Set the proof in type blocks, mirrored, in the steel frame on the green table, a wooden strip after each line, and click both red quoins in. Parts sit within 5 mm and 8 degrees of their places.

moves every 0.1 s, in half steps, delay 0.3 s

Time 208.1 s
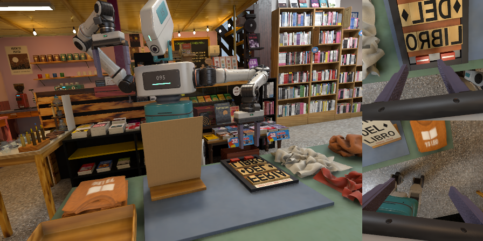C512 R424487462500600500402500518128e372436514 L574585464500600500402500479070e612497525

L500532500
L500528500
L500520500
L500510500
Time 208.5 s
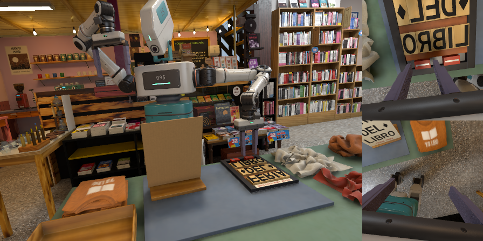C512 R424487462500600500402500518128e372436514 L573593464500600500402500479049e612498522

hold
hold
L500500500500500500482
hold
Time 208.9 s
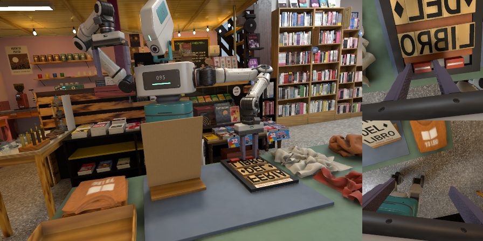C512 R424487462500600500402500518128e372436514 L573598464500600500402500479049e613498519

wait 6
L500498500500500500490
hold
hold
L500498500500500500510
L500500500
hold
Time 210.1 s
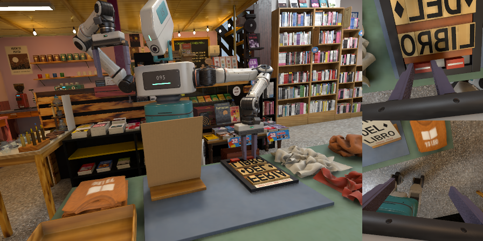C512 R424487462500600500402500518128e372436514 L574598464500600500402500479039e613498519

hold
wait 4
L500488500
L500474500
L500452500
